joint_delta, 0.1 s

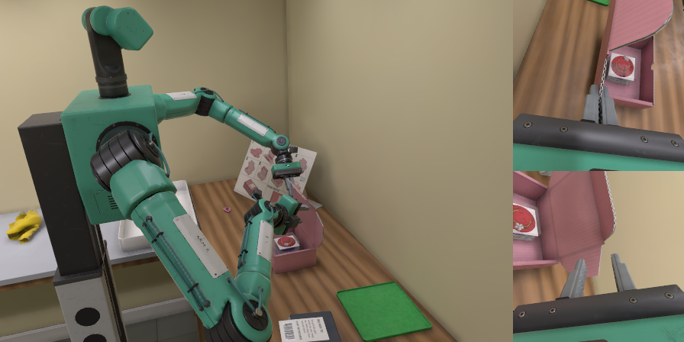R joints 31 44 -63 126 -2 -45 -18, 536 -68 231, 76 52 -38, 48 -5 88, 37. L joints 82 49 -111 86 139 -46 -83, 609 207 169, -2 -71 -71, -100 -1 4, 2. Torso joints 776. Base. Camera 145 -1055 807, 23 90 -37, 96 -27 -5

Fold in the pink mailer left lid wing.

R603571473498783519474503 L498501503500504498497498 B500500500
